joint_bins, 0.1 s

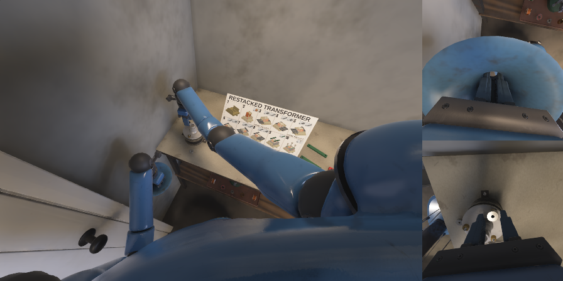R joints -14 49 47 0 -96 135, 681 -67 113, 0 0 -100, 86 -51 0, 33. L joints -12 -3 116 0 -113 151, 400 146 53, 0 0 -100, -65 -76 0, 13. Torso joints 706. Base. Head -17 57. Camera 97 -21 798, 52 -16 -84, -30 -96 0

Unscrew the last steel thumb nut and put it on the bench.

128 128 126 128 130 128 90 128 128 128 128 128 128 49 128 128 128 128 128 128
